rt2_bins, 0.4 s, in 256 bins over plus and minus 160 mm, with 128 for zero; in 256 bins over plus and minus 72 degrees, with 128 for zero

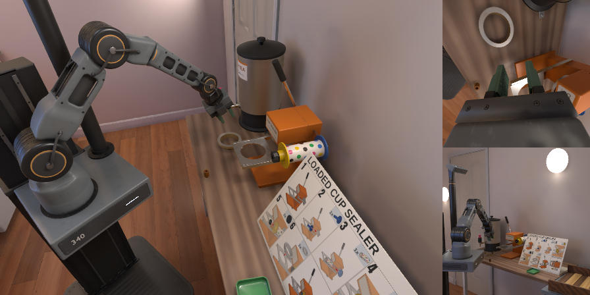R 149 585 995, 8 45 -89, 49 76 42, 34. Base. Camera 783 -74 1585, -55 54 -63, 73 68 -6

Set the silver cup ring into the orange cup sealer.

0 94 139 88 101 133 130 162 128 128 128
